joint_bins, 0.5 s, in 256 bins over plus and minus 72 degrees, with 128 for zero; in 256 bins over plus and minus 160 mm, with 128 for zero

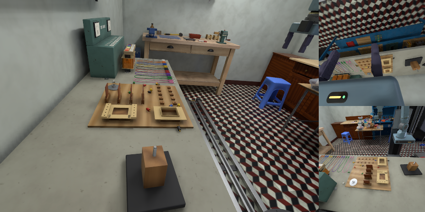R joints 67 9 -2 106 -21 77 -91, 208 -382 313, 0 0 -100, 0 100 0, 72. Torso joints 501. Base. Camera 811 200 377, -11 -85 -51, -99 7 9

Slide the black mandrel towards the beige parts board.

122 127 129 133 137 121 152 255 128 128 128 128
